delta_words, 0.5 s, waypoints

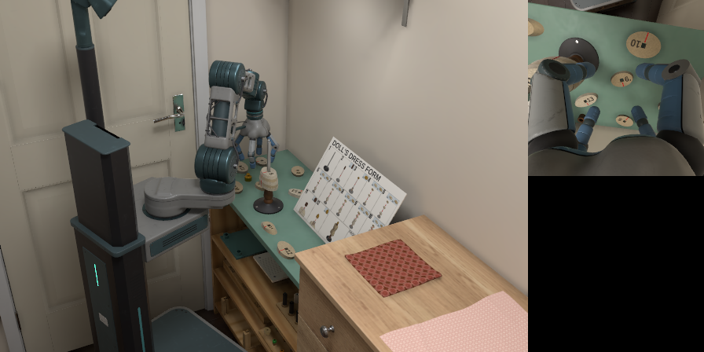R -25 1154 2114, 2 100 -4, 20 3 98, 87, tips 0 -54 157, 52 0 157, 0 52 157, -54 0 157. Base. Camera 1300, 0 50 86, 100 0 0

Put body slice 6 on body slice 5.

R left 13 down 89 away 40 tipaway 2 ccw 10 tipleft 2 open 1t500500500i501500500m500502500r500500500 B500500500
